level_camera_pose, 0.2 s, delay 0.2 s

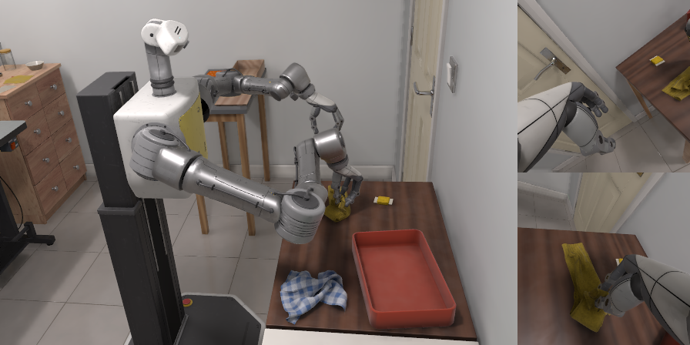R 197 852 1358, -20 97 -12, 82 23 53, 0, tips 17 39 135, 25 52 135, 3 51 134, -11 50 131. L 189 759 1696, 0 100 0, -99 0 15, 51, tips 13 -17 134, 25 -84 135, 7 -85 135, -11 -85 131. Base. Camera 1681, -4 47 88, 100 8 0
R549713589480597488582523553000t500500500i500500500m500500500r500500500 L547690674500600500401500515051t500500500i500500500m500500500r500500500 B500500500

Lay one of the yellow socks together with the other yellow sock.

R552717591478596486581526552000t501515494i499499499m503505500r500511501
